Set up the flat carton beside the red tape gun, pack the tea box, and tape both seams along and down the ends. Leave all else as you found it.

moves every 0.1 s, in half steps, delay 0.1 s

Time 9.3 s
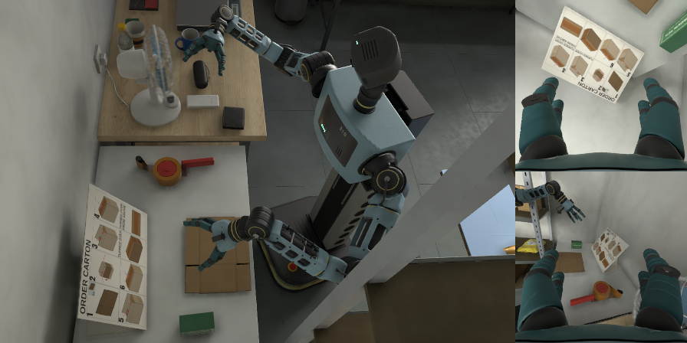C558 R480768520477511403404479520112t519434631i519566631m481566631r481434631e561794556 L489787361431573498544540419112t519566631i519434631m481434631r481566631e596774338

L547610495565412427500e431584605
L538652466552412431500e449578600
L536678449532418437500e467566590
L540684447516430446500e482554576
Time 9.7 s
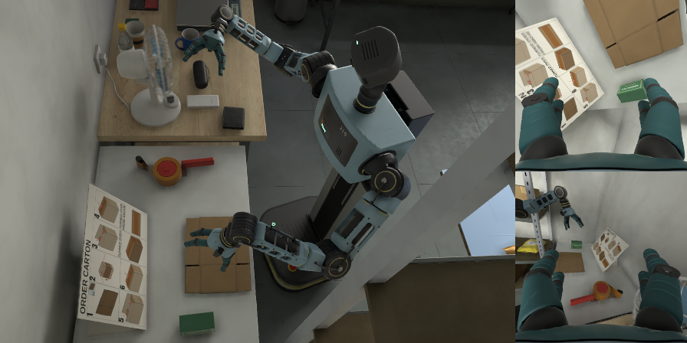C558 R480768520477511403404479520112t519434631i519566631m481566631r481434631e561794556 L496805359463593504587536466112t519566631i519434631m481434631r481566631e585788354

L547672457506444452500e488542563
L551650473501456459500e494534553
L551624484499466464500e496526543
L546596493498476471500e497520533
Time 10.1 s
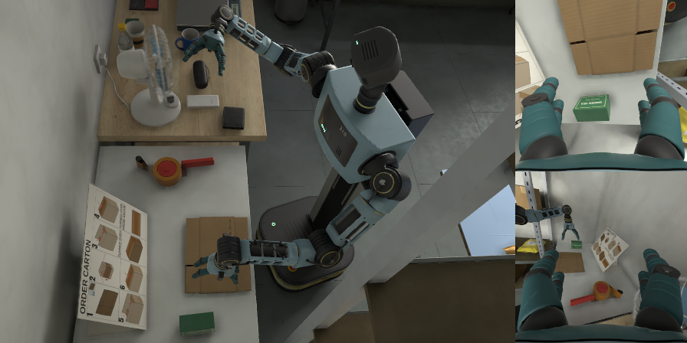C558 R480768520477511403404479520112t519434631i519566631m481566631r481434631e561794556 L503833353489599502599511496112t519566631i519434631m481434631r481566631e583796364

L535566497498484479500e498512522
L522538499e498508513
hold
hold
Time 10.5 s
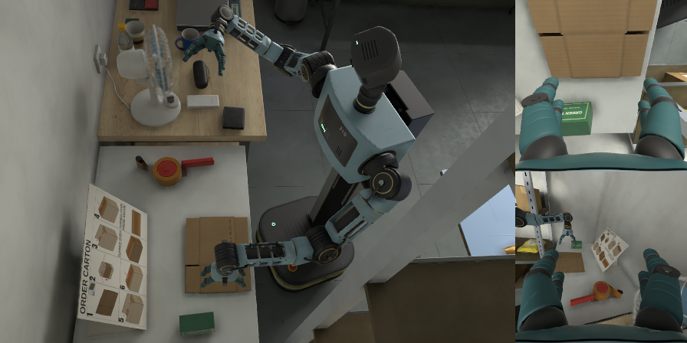C558 R480768520477511403404479520112t519434631i519566631m481566631r481434631e561794556 L508843352500600500600500505112t519566631i519434631m481434631r481566631e583798369

hold
hold
hold
hold
L504498498
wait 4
R502500492502498499500
R502504474504494495500
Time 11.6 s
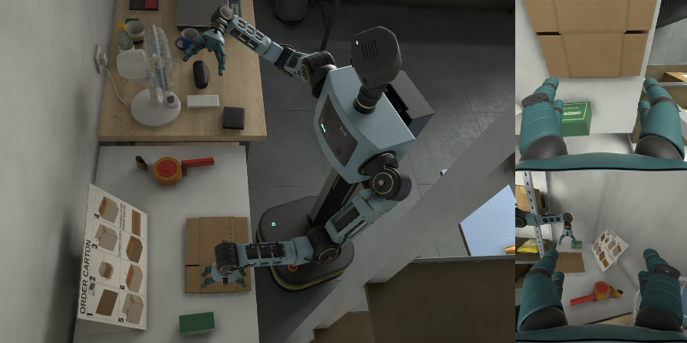C558 R480768520477511403404479520112t519434631i519566631m481566631r481434631e561794556 L509844352500600500600500505112t519566631i519434631m481434631r481566631e583799369

R501510447509488491500e477500492
R501516418512480484500e464500483
R504520389519474481500e449500477
R512526366526468477500e441494475
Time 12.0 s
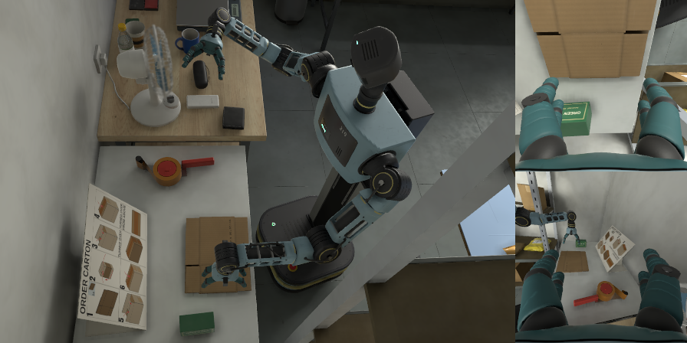C558 R480770513483515403403482514112t519434631i519566631m481566631r481434631e558794556 L509843352500600500600500505112t519566631i519434631m481434631r481566631e583799369

R523530349534464475500e433490472
R535534341544464476500e425484470
R548540340554466478500e421476467
R559546348563468482500e420468466
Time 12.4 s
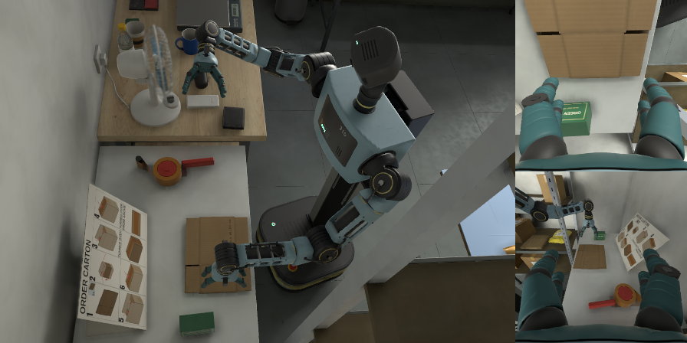C558 R483775491505532405400496493112t519434631i519566631m481566631r481434631e548793551 L509844352500600500600500505112t519566631i519434631m481434631r481566631e583799369

R568552364570472487500
R570558385576480493500e423450466
R567562409580486500500e428444471
R562566437579494508500e436440473
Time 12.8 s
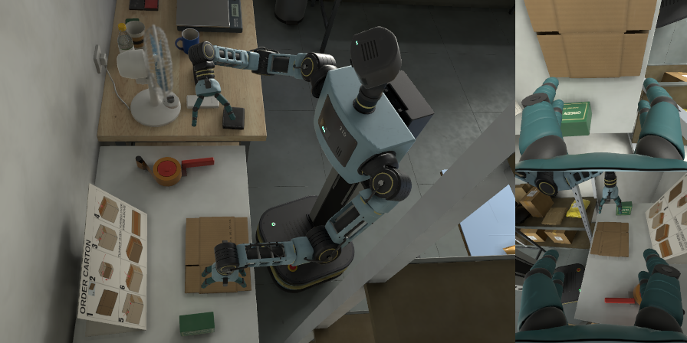C558 R493784468524563426403511477112t519434631i519566631m481566631r481434631e535787546 L509844352500600500600500505112t519566631i519434631m481434631r481566631e583799369

R553566463577500513500e444440476
R543564486574506519500e452440478
R531558504567510523500e460440485
R521550518559512525500e468442490
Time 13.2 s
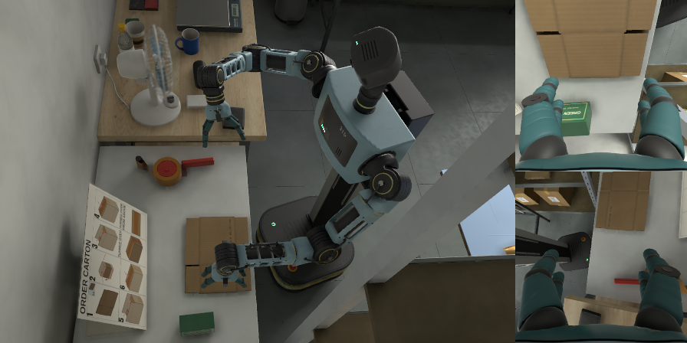C558 R502796460522589461403515481112t519434631i519566631m481566631r481434631e525778542 L509844352500600500600500505112t519566631i519434631m481434631r481566631e583799369

R512542527550512525500e476448493
R507534530542512523500e481456494
R503524528533510519500e486466496
R502516521524508515500e490476498
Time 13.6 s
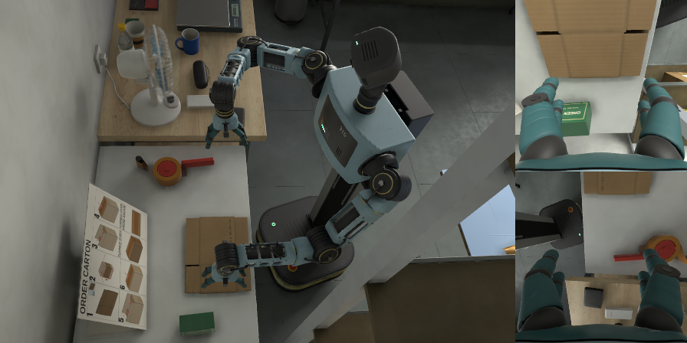C558 R504804464507599489401506491112t519434631i519566631m481566631r481434631e521769541 L509844352500600500600500505112t519566631i519434631m481434631r481566631e583799369

R503508514e494484497
R502504508507502505500
hold
hold
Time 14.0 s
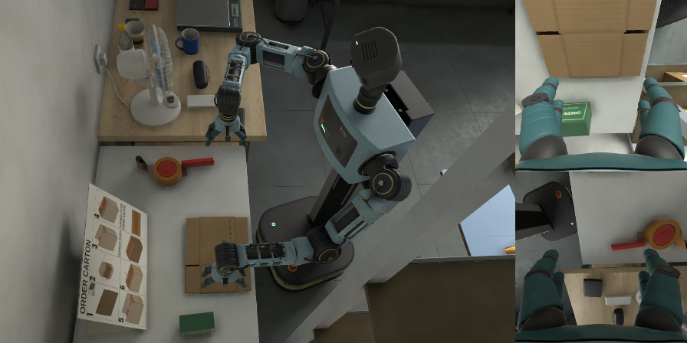C558 R504806467500600500400500494112t519434631i519566631m481566631r481434631e520766541 L509844352500600500600500505112t519566631i519434631m481434631r481566631e583799369

hold
hold
hold
R504498500
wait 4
Lt500506498i500494498m500494498r500506498
Lt500515492i500485492m500485492r500515492
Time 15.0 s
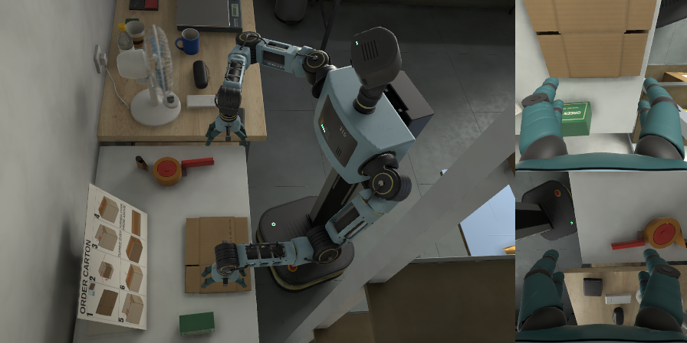C558 R504806467500600500400500494112t519434631i519566631m481566631r481434631e520766540 L509844352500600500600500505112t519566631i519434631m481434631r481566631e583799369

Lt500523486i500477486m500477486r500523486
Lt500522484i500477484m500477484r500523484
hold
Lt500507494
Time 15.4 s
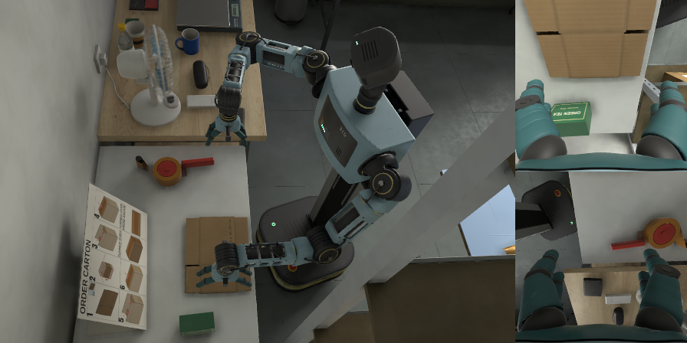C558 R504806467500600500400500494112t519434631i519566631m481566631r481434631e520766540 L509844352500600500600500505112t519588619i519414620m481414620r481586620e583799369

hold
Li500498498m500498498r500502498
hold
Rt500494497i500506497m500506497r500494497
Rt500484492i500516492m500516492r500484492
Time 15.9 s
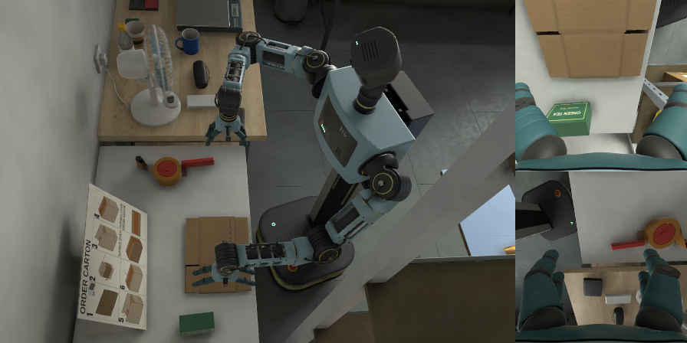C558 R504806467500600500400500494112t519434631i519566631m481566631r481434631e520766540 L509844352500600500600500505112t519595613i519406613m481406613r481594613e583799369

Rt500477486i500524486m500524486r500476486
Rt500478485i500523484m500523484r500477484
Rt500486489
Rt500493494
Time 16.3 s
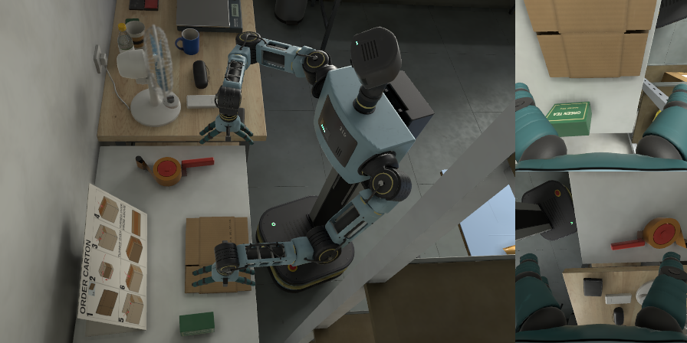C558 R504806467500600500400500494112t519410617i519589618m481589618r481411618e520766540 L509844352500600500600500505112t519595613i519405613m481405613r481595613e583799369

Ri500503496m500503496r500497496
hold
R503504501t500508506i500493505m500493505r500507505 L504504500t500492506i500508506m500508506r500492506
R503520501t500514509i500487508m500487508r500513508 L504520500t500486509i500514509m500514509r500486509
R504534500 L504534500500498500500
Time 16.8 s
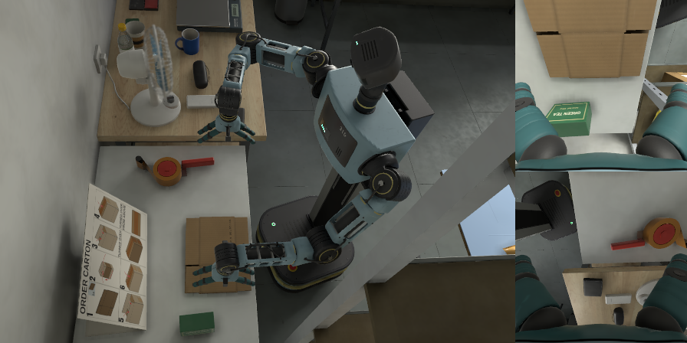C558 R504806467500600500400500494112t519410616i519591616m481591616r481409616e520766540 L509844352500600500600500505112t519591616i519409615m481409615r481591615e583799369

R504530500t500511506i500490505m500490505r500510505 L504532500t500489507i500512508m500512508r500487508
R502518499t500511507i500489507m500489507r500511507 Lt500489507i500512507m500512507r500488507
Rt500512508i500489507m500489507r500511507 Lt500487508i500511507m500511507r500488507
Rt500511507i500488508m500488508r500512508 Lt500487506i500513507m500513507r500488507
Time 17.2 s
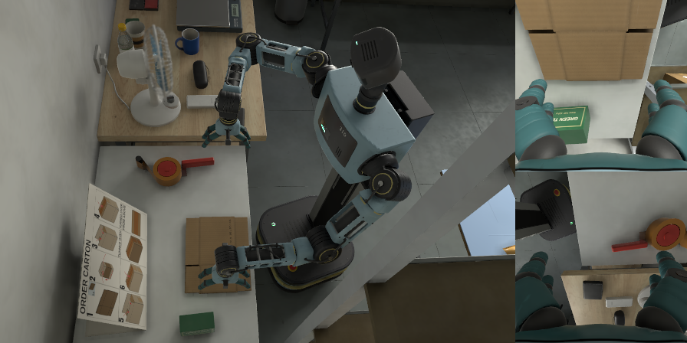C558 R504811467500600500400500494112t519425626i519577624m481577624r481423624e520767541 L509849352500600500600500506112t519575626i519424625m481424625r481576625e583800369

Rt500512504i500488506m500488506r500512506 Lt500488504i500511505m500511505r500490505
Rt500513502i500488504m500488504r500512504 Lt500490501i500511503m500511503r500491503
Rt500512501i500488502m500488502r500512502 Lt500487501i500510502m500510502r500490502
Ri500487500m500487500r500513500 Lt500496501i500505502m500505502r500494502
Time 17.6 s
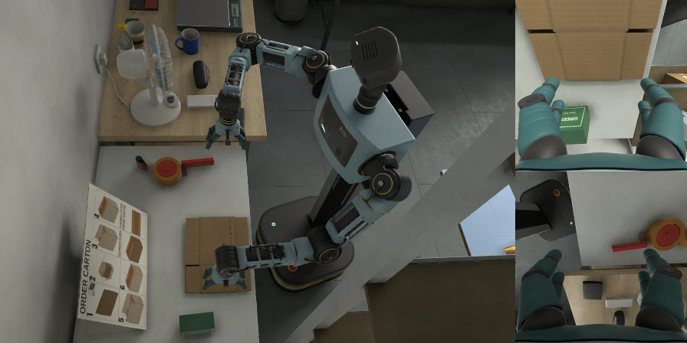C558 R504811467500600500400500494107t519441631i519564631m481564631r481436631e520767541 L509849352500600500600500506107t519560631i519437631m481437631r481564630e584800369

Rt500504500 Lt500487502i500522503m500522503r500478503
Rt500503499i500497499m500496499r500503499 Lt500497500i500504500m500504500r500495500
Rt500502500i500498500m500498500r500502500 B502501501
Rt500511501i500484502m500484502r500516502 Li500498498m500498498r500502498 B510506504
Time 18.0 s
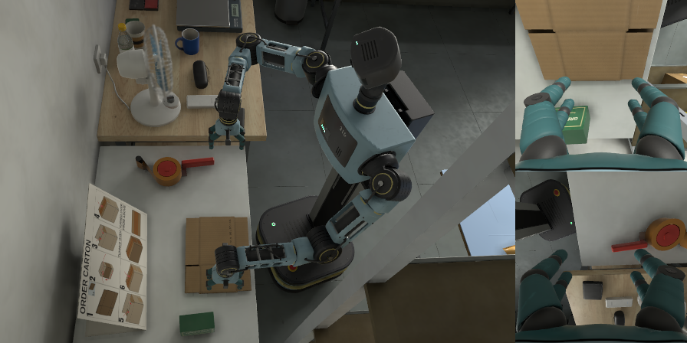C558 R504811467500600500400500494090t519447631i519554631m481553631r481446631e520767541 L509849352500600500600500506085t519550632i519449633m481449633r481551633e584800369

Rt500501500i500498500m500499500r500502500 Lt500491500i500514501m500514501r500486501 B520512507
Lt500500499i500500499m500500499r500500499 B525515508
Ri500506499r500494499 Lt500494500i500510500m500510500r500490500 B520513507
Lt500505500i500494499m500494499r500506499
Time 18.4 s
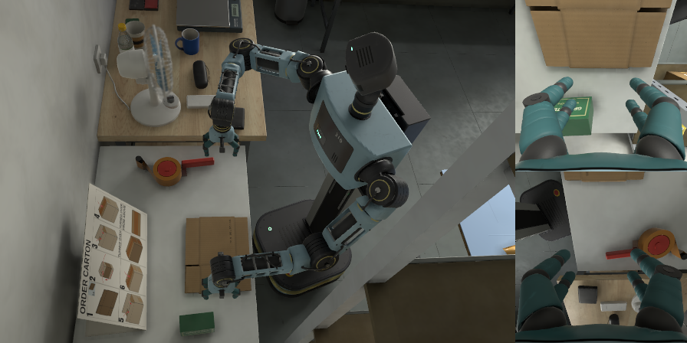C558 R498811457500600500400500493084t519449631i519549631m481550631r481451631e514767533 L505849342501600500600499508080t519548631i519452632m481452632r481548632e580799363

Rt500499500 Lt500504500i500496499m500496499r500504499
hold
R506498511
L496504497500500500500
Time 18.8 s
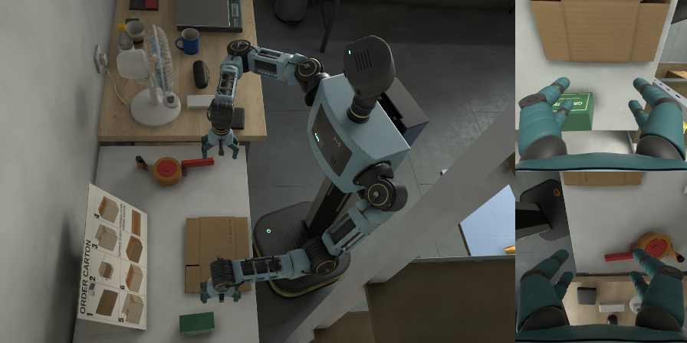C558 R499811457499600500400499492087t519448631i519551631m481552631r481449631e513767530 L506848342500600500600500508087t519552631i519449631m481449631r481551631e580800360

hold
hold
hold
hold
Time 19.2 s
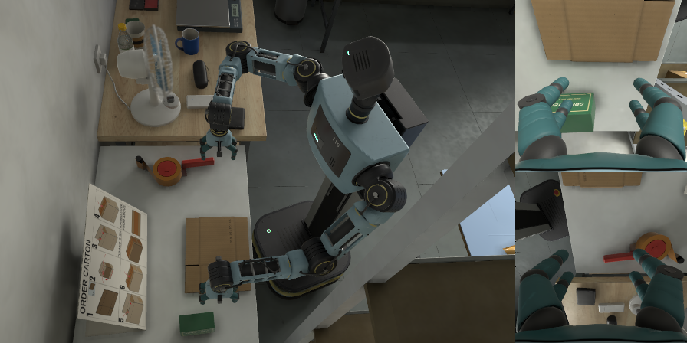C558 R497811455500600500400500492087t519448631i519551631m481552631r481449631e512767530 L505849341500600500600500508088t519552631i519448631m481448631r481552631e579800360

hold
hold
hold
hold
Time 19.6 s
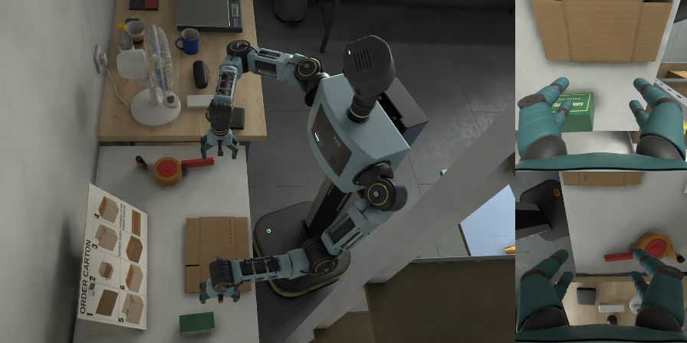C558 R498811456500600500400500492087t519448631i519551631m481552631r481449631e512767530 L505849341500600500600500508088t519552631i519448631m481448631r481552631e580800360

R503518485 L500498500
R503540467 L497498499
R503570442 L497498499500502500500
R504590423
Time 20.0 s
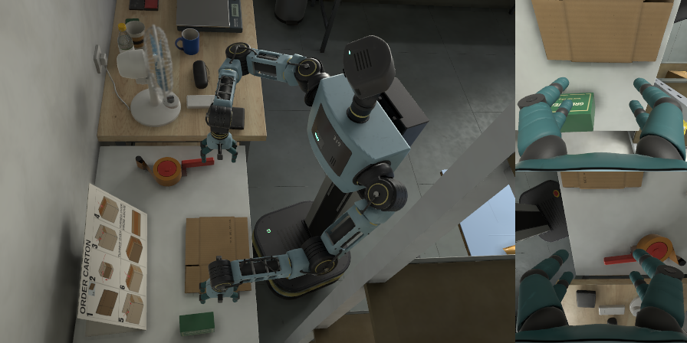C558 R498815453500600500400500492087t519448631i519551631m481552631r481448631e512768528 L505849341500600500600500508088t519552631i519448631m481448631r481552631e579799360

R505604411
R504610407
R504612407
R505610409
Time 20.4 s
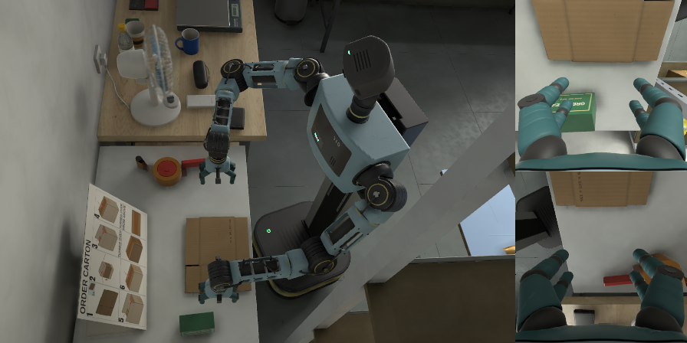C558 R498831439501600501400501492087t519448631i519551631m481552631r481448631e510777516 L505849341500600500600500507088t519552631i519448631m481448631r481552631e579799360

R505596420
R504576436
R503548460
R503524480
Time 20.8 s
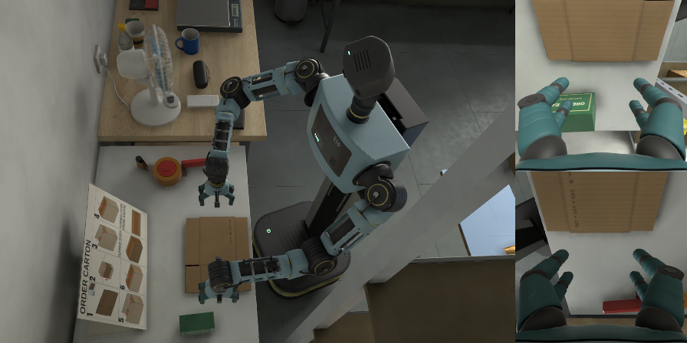C558 R498846427501600501400501492087t519448631i519551631m481552631r481448631e511784502 L505849341500600500600500507088t519552631i519448631m481448631r481552631e579799360

hold
hold
hold
hold
hold
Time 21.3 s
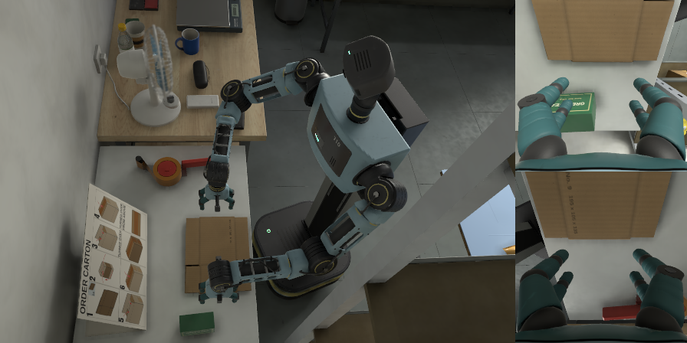C558 R498848425500600500400500492087t519448631i519551631m481552631r481448631e511785500 L505849341500600500600500507088t519552631i519448631m481448631r481552631e579799360

hold
R501500502 L501498502
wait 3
R502514508e499498503 L504514498
R503532514 L504532495
R502554521 L507558492
R503570526 L506572490
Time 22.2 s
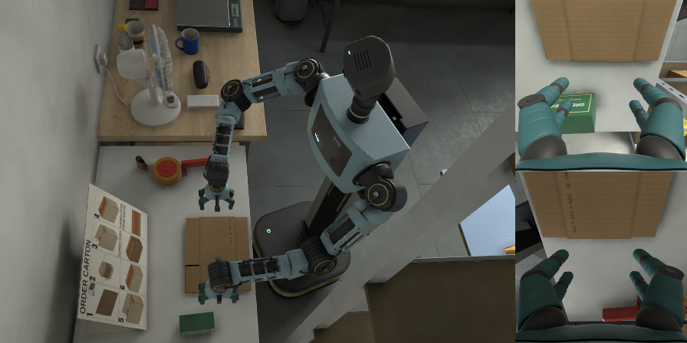C558 R498850426500600500400500492087t519448631i519551631m481552631r481448631e511785500 L505851340500600500600500507088t519552631i519448631m481448631r481552631e579799360

R502574524 L507576492
R502570517 L505568497
R504560507 L505558502
R504550498 L503546505
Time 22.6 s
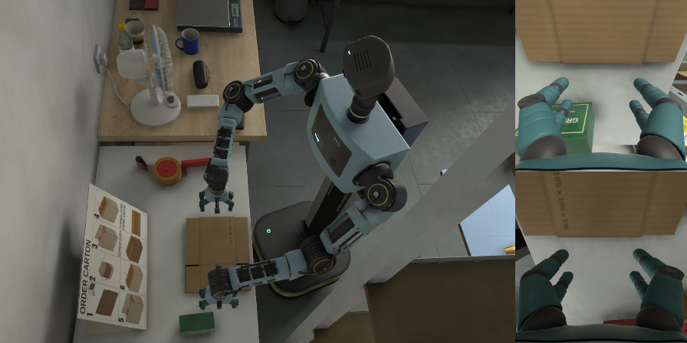C558 R498862429500600500400500492087t519448631i519551631m481552631r481448631e514789502 L505862339501600500600499507088t519552631i519448631m481448631r481552631e578799361

R502532492 L501530511
R501516486 L501514518
R502504483 L501504520
R505500484 L501502520
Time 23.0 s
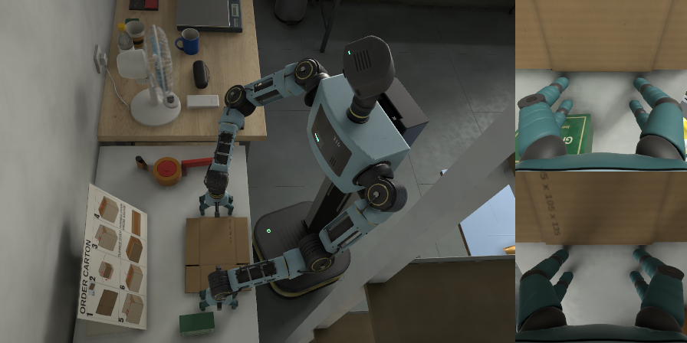C558 R498868428500600500400500492087t519448631i519552631m481552631r481448631e515791500 L505868340500600500600500507088t519552631i519448631m481448631r481552631e577799362

R502500487
hold
hold
hold
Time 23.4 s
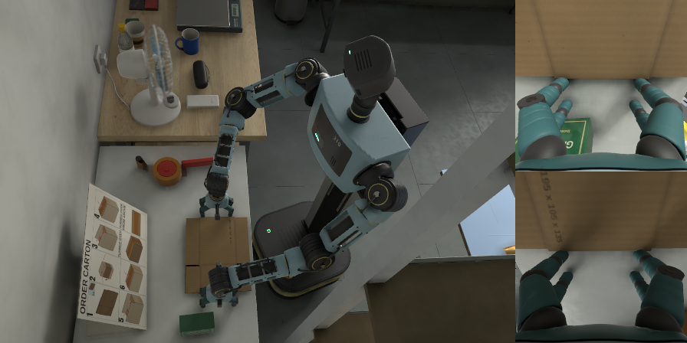C558 R499868426500600500400500492088t518448631i519552631m481552631r481448631e515792497 L505868342500600500600500507089t518553631i519448631m481448631r481552631e578800363

Ri500501500
Le500496491
Lt501499500e501492481
Le502488474
hold
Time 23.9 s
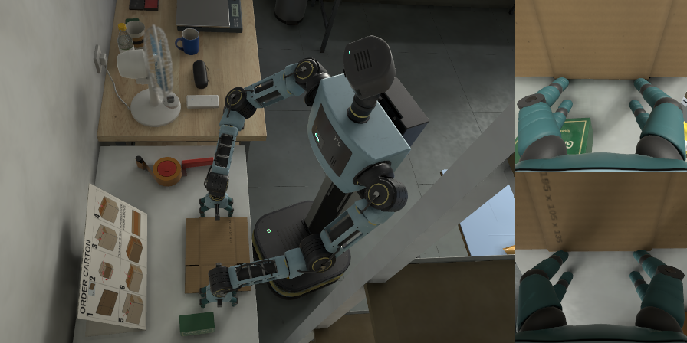C558 R498868426500600500400500492088t518448631i519552631m481552631r481448631e516792497 L505868342500600500600500507089t518553631i519448631m481448631r481552631e578800362

hold
Ri500501499
hold
Rt501501500 Lt500498500
Rr500500499
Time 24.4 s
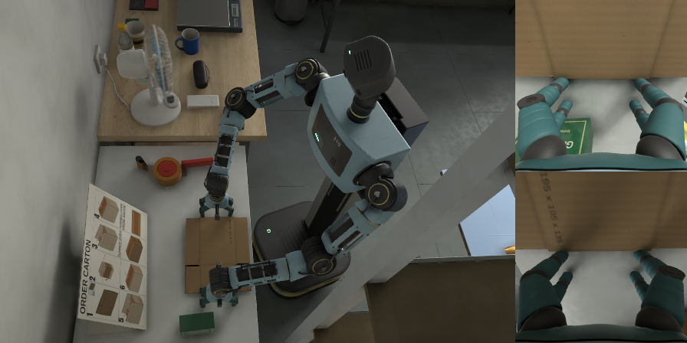C558 R498868426500600500400500492088t518448631i519552631m481552631r481448631e515792497 L505868342500600500600500507089t519552631i519448631m481448631r481552631e578799360

hold
R502498499 L502498504
R502486499498500505500r500500501 L503486505500498504500
R501470497497498511500i500500501r500500501 L503470505501498511500
R497450499494498519500e487480523 L504450507503498519500t501500501
R495438503491494525500 L506438508507496526500
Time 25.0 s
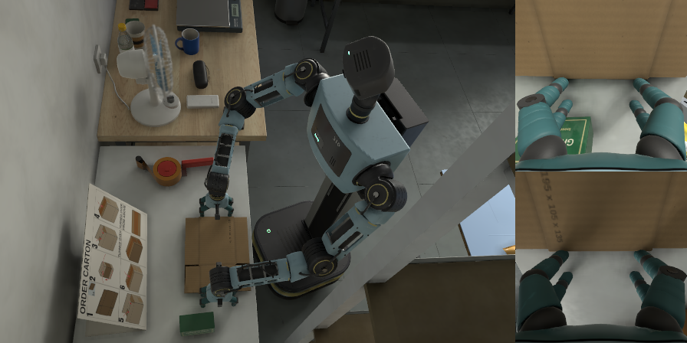C558 R498867426498600500400498492088t519448631i519553631m481552631r481448631e515791498 L505867342498600500600502508087t518551631i519448631m481448631r481552631e580800359

R488440507486492533500 L510438510512494535500e572526477
R481450510479488536500t500499500 L509444513517492541500
R472460511476484540500i500499500 L510450515519494544500
R470464512474482541500 L509456516520494546500t501499500
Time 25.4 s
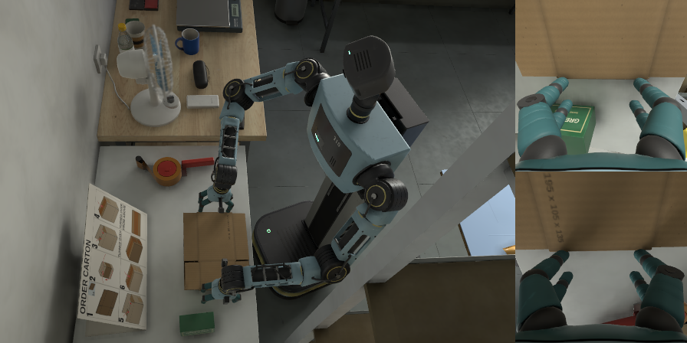C558 R496858427482598493402482489088t519449631i519553631m481552631r481448631e513788505 L506858343481598504598519511088t518552632i519448631m481448631r481552631e592804356

R467464511474480541500 L509458518518496547500
R469464510474480541500 L509462518518496547500
R467464511476478540500 L508464519517498548500
R467464511476478540500 L506466520518500550500
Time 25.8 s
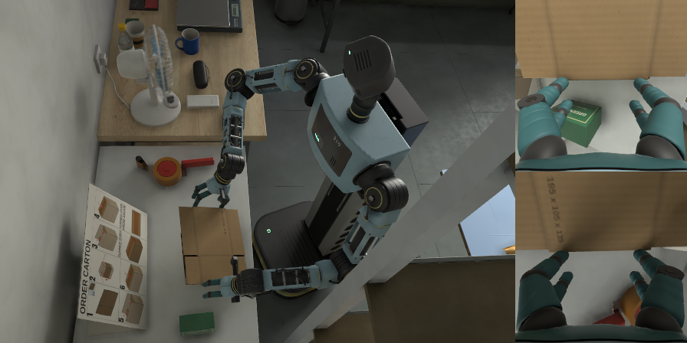C558 R490853429463590477411459483088t518448631i519552631m481552631r481448631e515786516 L506851346457589513590541516089t518552631i519448631m481448631r481552631e605809356

R466464509476476540500t501499500 L504468520516502551500t501499499
R468466508473476539500 L503470519513502550500
R468468508473476539500 L501472520510504549500t502498500
R468470508474476541500e520490546 L500474521510506549500
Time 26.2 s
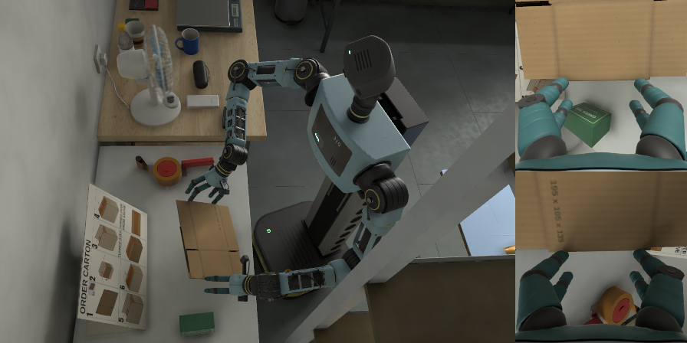C558 R484847430449576461424438479088t518448631i519552631m481552631r481448631e517783525 L506846349435573520576562519089t518553631i519448631m481448631r481552631e616812359

R470474507474476541500i500500499 L499478519509508550500
R471478504474476541500 L499480519506510549500
R472482503476476540500 L497484520501510549500
R473484505476478540500 L497484520498508547500
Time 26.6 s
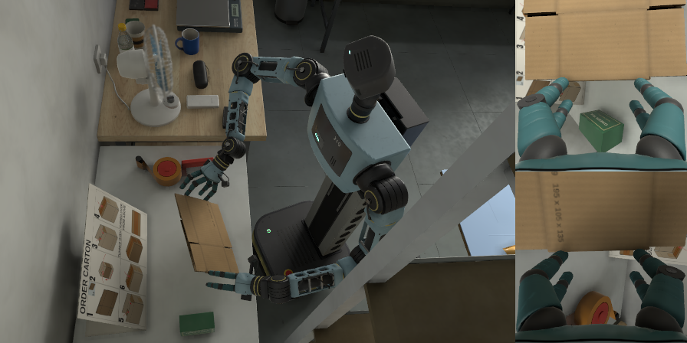C558 R477842431440557444443421480088t518447631i519552631m481552631r481448631e521782532 L506842352419553526558579518089t519553631i519448631m481448631r481552631e623814363

R475486504479482541500 L495486521493502547500
R476490506479486541500 L495488521490496544500t501497501
R476492506479488541500t501501500i500500501 L497488520485492544500
R476492506479490541500e533542494 L498490522484490543500t501496501
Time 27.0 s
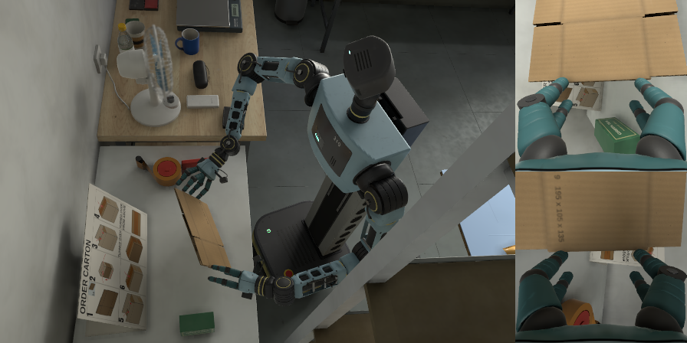C558 R472840432436536432464408485089t518447631i519552630m481552631r481448631e526786535 L505839354410532528537592513089t519553631i519448631m481448631r481552631e625815368

R476492506482492542500 L498492522484490543500
R478494505481490540500 L498496522484488543500
R475504500481488537500 L502506521486484537500
R475512495484484529500t501501500 L510514522488482532500t501499500
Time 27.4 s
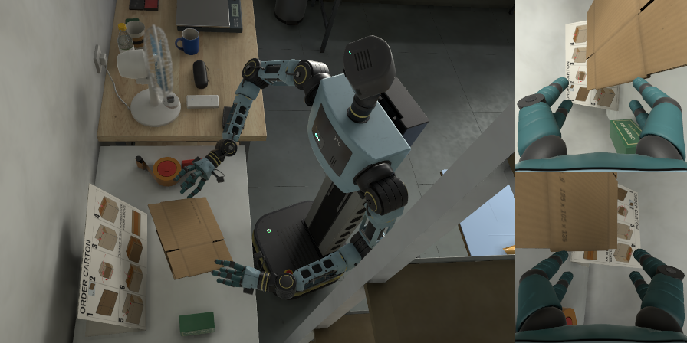C558 R467838433434514426486401493088t518448631i519552631m481552631r481448631e530792534 L504838357403513521515599505087t519551631i519448631m481448631r481552631e625818379

R479518491490482519500 L513520520493484520500
R487520489 L514522517497488511500
R497514490497504504500 L508516511498500505500t501500500
R505506493496522502500 L503506505502512504500
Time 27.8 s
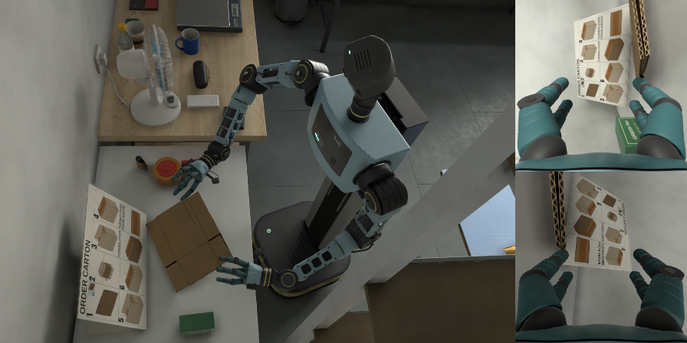C558 R463841433439501420500400499088t519448631i519552631m481552631r481448631e528794529 L506841360401502512502600500087t519551631i519448631m481448631r481552631e624819391

R511500494497536499500 L496500502502522504500t500499500
R513498495497542499500 L494498501504528503500t500499500
R515498494497544499500 L492498502503530501500
R515498494497544499500 L490496503503530501500
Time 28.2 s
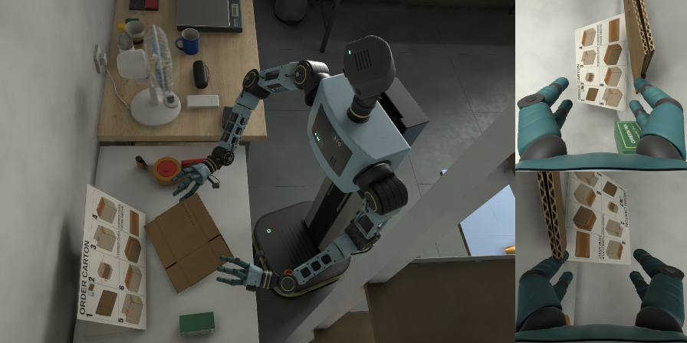C558 R463841432428500430501400499087t518448631i519552631m481552631r481448631e532799527 L506842360402501521501600499088t518552631i519448631m481448631r481552631e622819387

R514498492497538499500t502500500 L489496506501528502500
R515500490496532497500 L490496507501524502500
R515500490 L492496511502518504500
R512498489496510497500 L492496511504512503500t502496501
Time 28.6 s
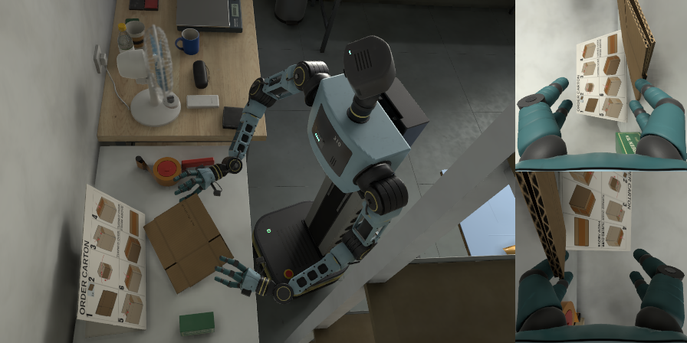C558 R464842433415499447501400499087t518448631i519552631m481552631r481448631e538805523 L505842360406501535501600499090t518554630i519448631m481448631r481552631e619818379

R512498489 L492496515t502495502
R511498487 Lt503493502
Lt503492502
Lt503490502
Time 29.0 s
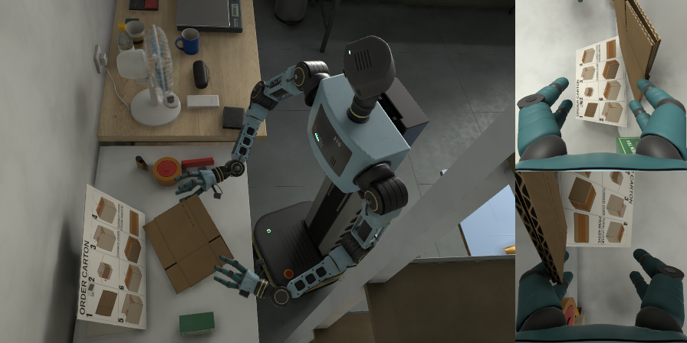C558 R465842432412500452502400498087t518448631i519552631m481552631r481448631e539806521 L505842360408502540502600498093t517557630i519448631m481448631r481552631e618818377

Lt503489502
Rt503500501 Lt503488502
Lt503487502
Rt504499500 Lt504487502
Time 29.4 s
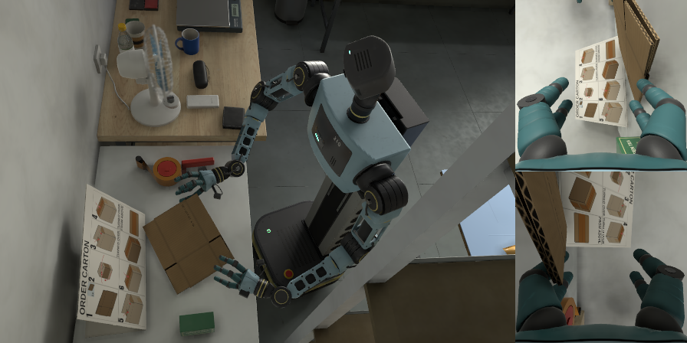C558 R465842432412499452502400498087t518448631i519552631m481552631r481448631e539807521 L505842360408503540502600497092t518556630i519448631m481448631r481552631e618818377

hold
Lt504489502
Lt503490502
R512498489493500495500 L492494515507502505500
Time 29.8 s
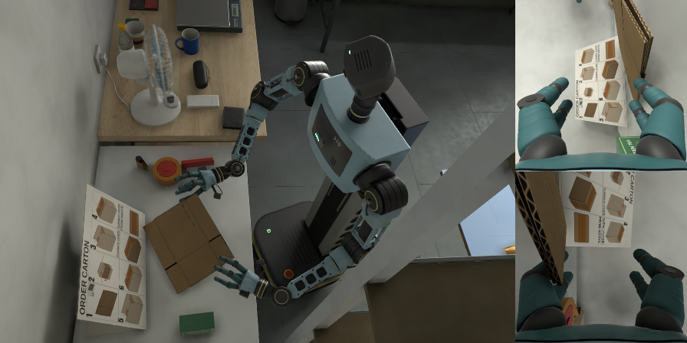C558 R465842432412499452502400497089t518447631i519552631m481552631r481448631e539807521 L505842360408503540502600497088t519552631i519448631m481448631r481552631e618818377

R512498489493504495500t505501500 L491494516507506505500
R514498488493506495500 L490494515507512505500
R513498486493508495500 L490494515507514505500t502493502
R513498486493508495500 L490494515507514505500
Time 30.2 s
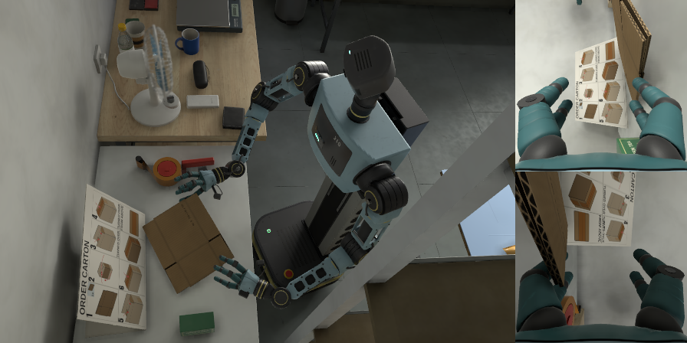C558 R465842432411500454502400497088t518447631i519552631m481552631r481448631e540807521 L505842360409504542502600496086t519550631i519448631m481448631r481552631e617818375

R513498486t505501499
hold
R503498501495502498500t501501500 L497496504506502503500t500499500
Rt497500500 Lt500503499
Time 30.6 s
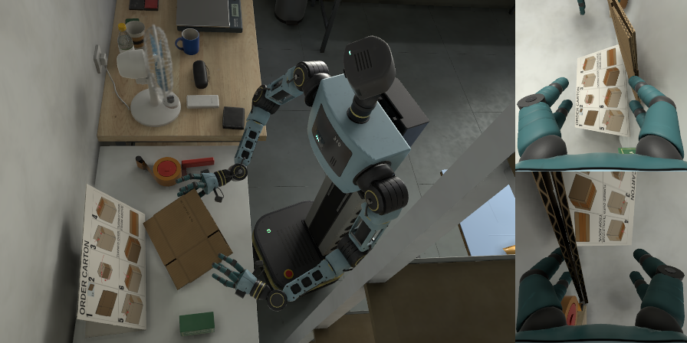C558 R466842431410500457500400499088t522448631i519552631m481552631r481448631e541809519 L503842362412501548501600498081t521545633i519448631m481448631r481552631e614817374

Lt500504498
Lt499505498
Rt498500500 Lt498505499
hold
